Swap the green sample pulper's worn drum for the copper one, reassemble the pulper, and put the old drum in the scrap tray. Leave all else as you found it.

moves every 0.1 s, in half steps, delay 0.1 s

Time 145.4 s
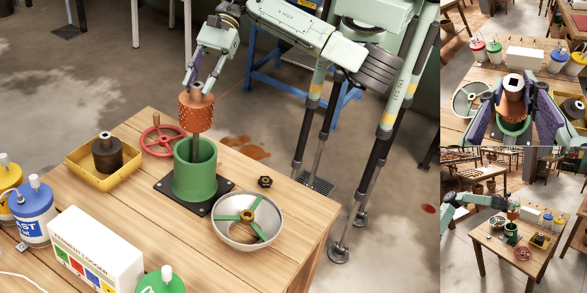C541 R498645466465554423409500542031e598632473

R500514500
hold
R501498502
hold
R500502500
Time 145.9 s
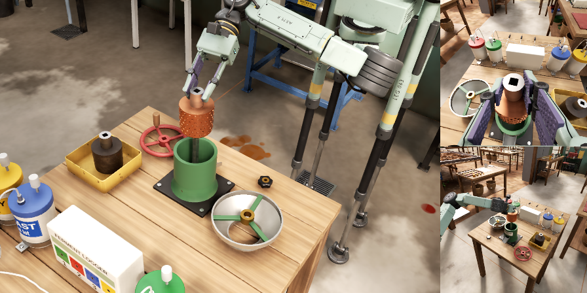C541 R498648466465554424409500542031e598633472

R500522500
R501546502
R500568500
R500578500
R500586500
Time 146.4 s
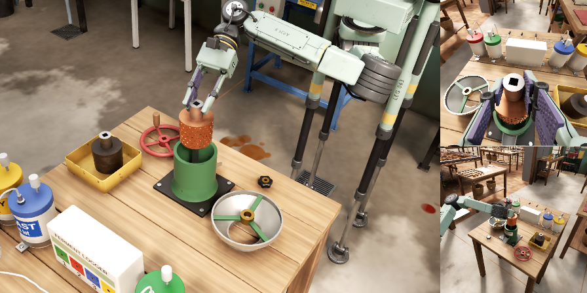C541 R498660466465554423409500542031e598637470

R500582500
R500582500
R500576500
R500560500
R501540502
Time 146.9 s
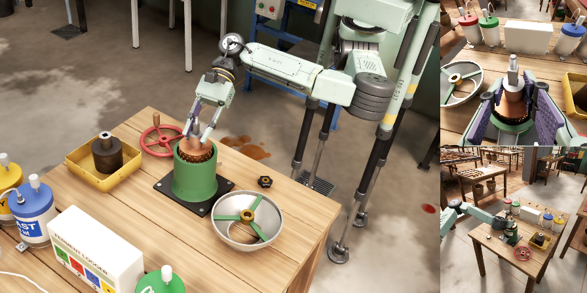C541 R498682466465554424409500542031e598647468

R501526502
R500518500
R500510500
hold
hold
R500504500500500500519
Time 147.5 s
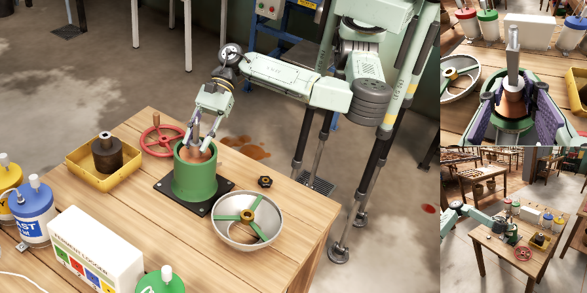C541 R498687466465554424409500542031e597651467

hold
hold
hold
hold
hold
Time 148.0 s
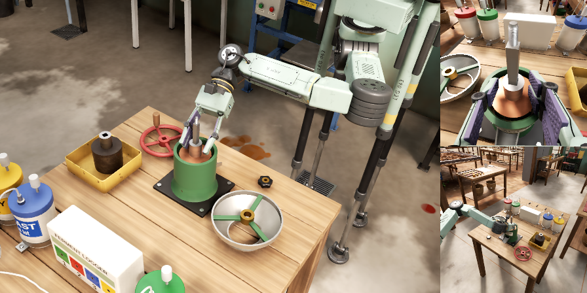C541 R498688466465554424409500542050e597651467

R504492509
R513480527e501464506
R523472538e504452509
R531468538e509460509
R546476518502500499500e535482499
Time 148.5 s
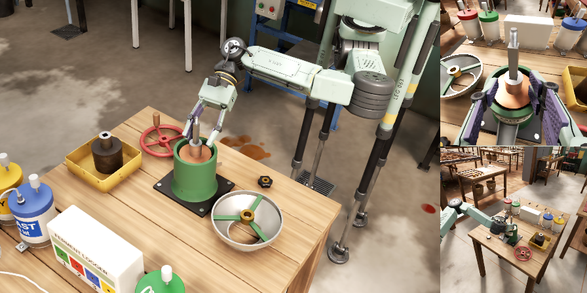C541 R501684471464554424409500542050e598645468

R566488486502502499500e575496491
R582502459502502499480
R587512445502504499500
R582524439504504498500
R575538435
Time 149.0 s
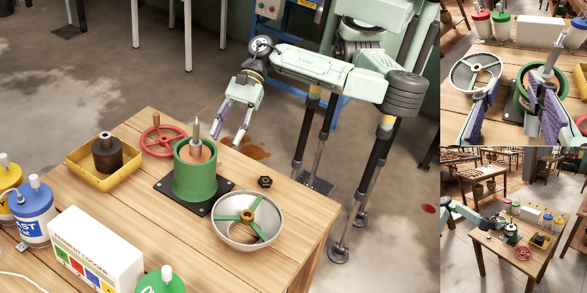C541 R519682467463555425410500544044e619645467

R567548435501502497500
R565554431501504497500
R556552440e586532523
R543544451502502499500e563524521
R527532467e537516513
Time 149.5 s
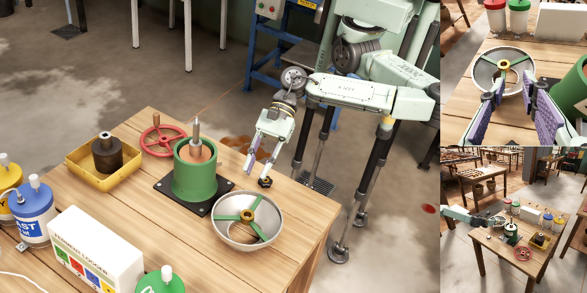C541 R537694449462557427412500547030e647654471

hold
R502502499
hold
hold
hold
R493516486
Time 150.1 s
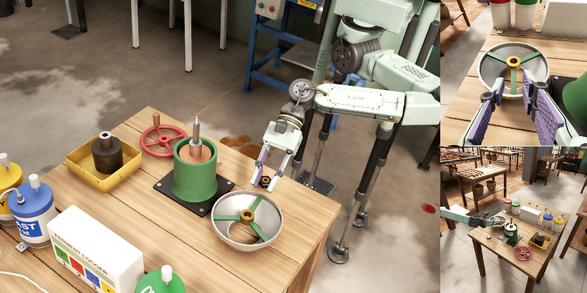C541 R540699445462557428412500547030e652656472

R484530472
R480538463
R480532463
R485524469
R491516480
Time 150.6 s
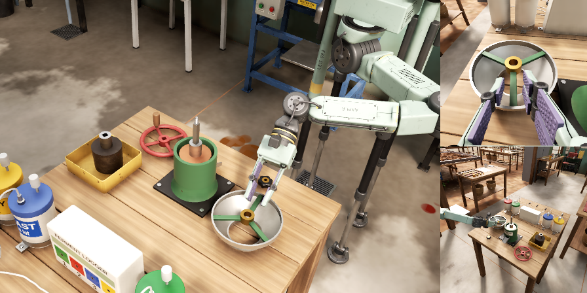C541 R536705438462557427412501547030e649661470

R494508492
hold
hold
R502500499500500500470
hold
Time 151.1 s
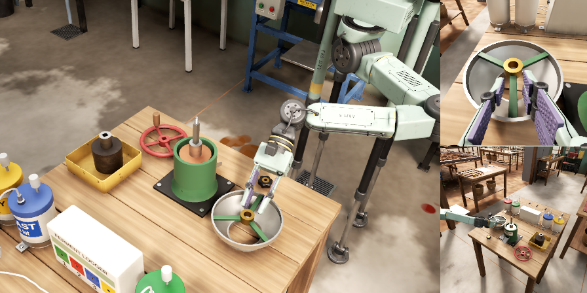C541 R535708435462557428412500547030e648663470

hold
hold
hold
hold
hold
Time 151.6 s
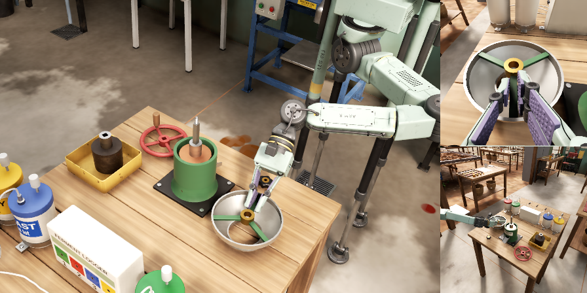C541 R535708435462557428412500547012e648663470

hold
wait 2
R500486500493500503500
R500468500487500506500e508492503
R500434500489502505500e510468506
R501404502e511444510
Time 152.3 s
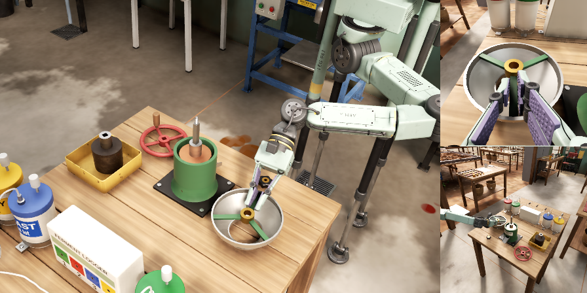C541 R535705435460553425412501547012e649662470

R501388502498504501500e511434515
R500386500498504501500e510440515
R499384498498504501500e508444516
R496386502498504501500e503446516
R494386505496504502500e499448516
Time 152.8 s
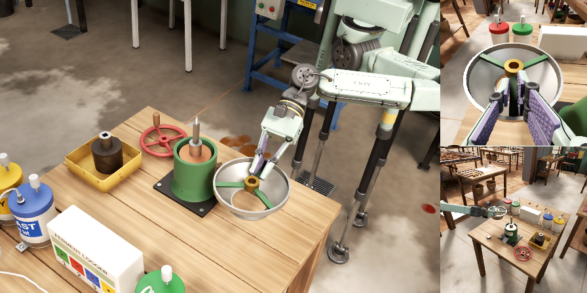C541 R535677435458552426413501550012e651646474

R489390514496504502500e493450514
R479396526499504503500e479456508
R466402541499504503500e458478491
R451422559498506501500e440486482
R441448570498506501500e422496475
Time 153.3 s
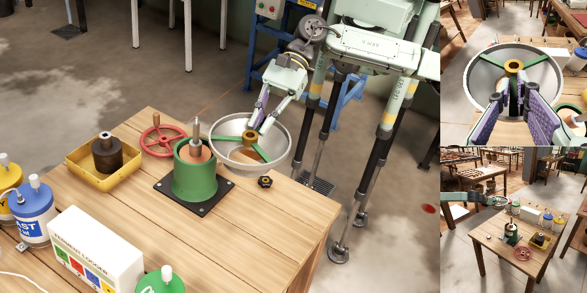C541 R531648441454552428416500554012e647634476

R432470581498504501500e411496476
R428492585498504501500e400506477
R427500588498504501500e400498486
R430506586498504501500
R446514568498504501500
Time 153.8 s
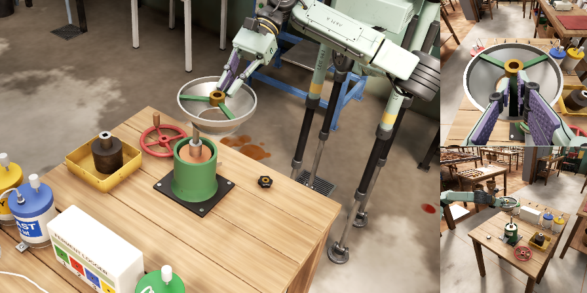C541 R513641463451552429418501557012e622633470

R461520548
R482516522501502502500
hold
R501500502
hold
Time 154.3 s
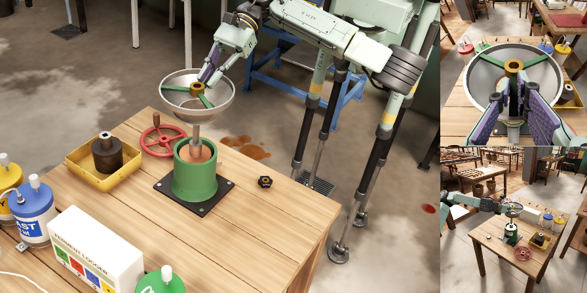C541 R504645473450551430419500558012e611631471

R500500500
R500514500501500502500
R500530500
R500550500501500502500
R502562499
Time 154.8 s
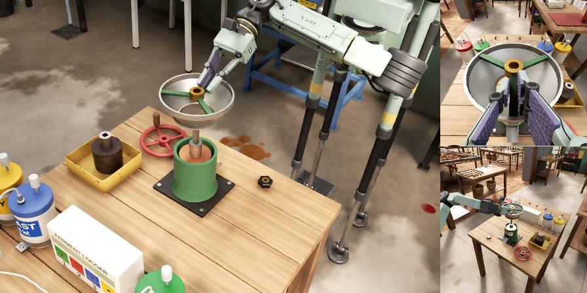C541 R504649473449551431419499559012e611633470

R503568501
R501566502
R500554500
R500544500
R501538502
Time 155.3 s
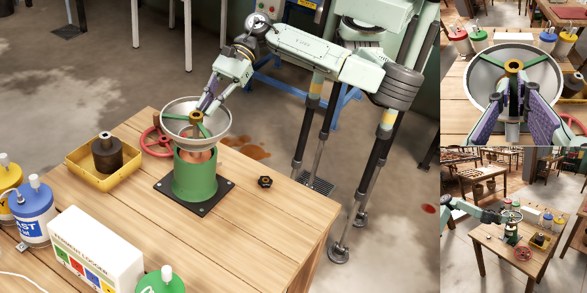C541 R504666473449552431419499559012e611640468

R501536502
R500532500
R502526499
R501518502502500499500
R500510500505500497500
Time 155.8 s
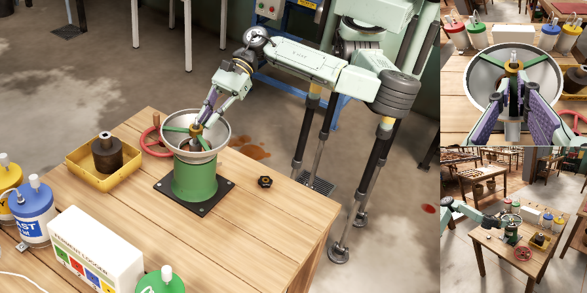C541 R504675473449552431419499559012e611644467

R500504500510500493500
R500500500513502490500
R500500500
R500500500504500498500
hold
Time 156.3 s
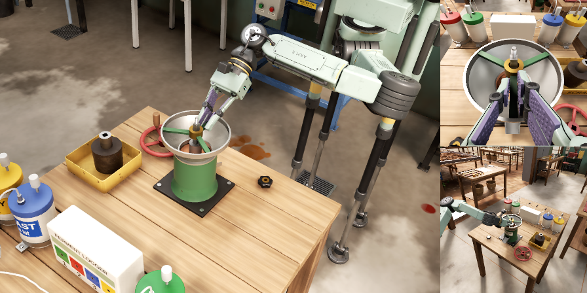C541 R504676473452559436419499559012e611645466

hold
R500502500500500500518
hold
hold
hold
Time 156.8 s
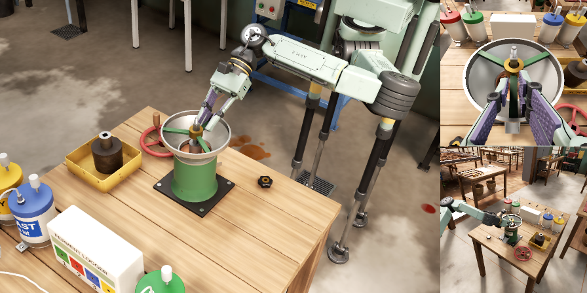C541 R504676473452560436419498559020e611645466

hold
hold
R503490505
R510472515
R510458531500502500500
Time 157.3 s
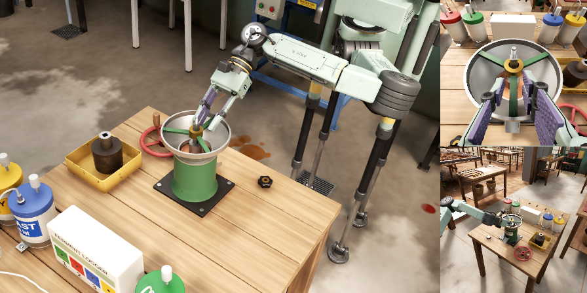C541 R505674475452560436419498559030e611644467

R504456545499508498500
R484466563499516498500
R459482577500524500500
R445496588500532500512
R443512589499536498500
